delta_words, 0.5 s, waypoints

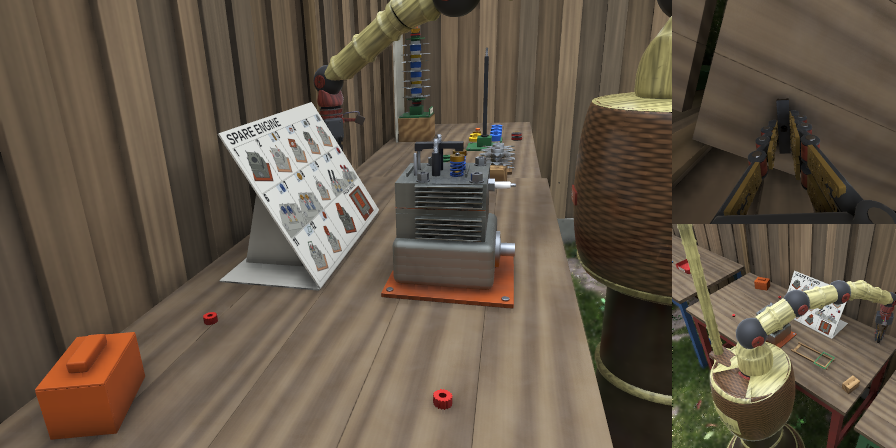R -24 360 1428, 1 100 0, 13 0 -99, 15. Base. Camera 381, -2 33 94, 100 7 0

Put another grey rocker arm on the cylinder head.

R right 26 up 64 near 57 cw 3 close 6 B500500500
